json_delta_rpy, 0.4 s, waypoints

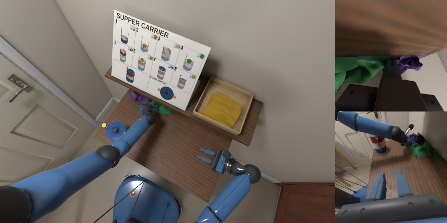R 487 -150 225, 1 89 -46, 100 -1 0, 27. L 668 288 28, 57 47 -67, -33 88 34, 2. Base. Camera 293 -51 1037, 36 17 -92, 47 -88 2

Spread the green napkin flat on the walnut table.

{"right": {"position": {"x": -0.1, "y": 0.0, "z": 0.1}}, "left": {"position": {"x": -6.4, "y": -5.4, "z": 7.5}, "rotation": {"roll": -0.4, "pitch": -1.3, "yaw": 1.3}, "grip": 0.03}, "base": {"forward": 0.1, "left": 0.0, "turn_left": 0.0}}
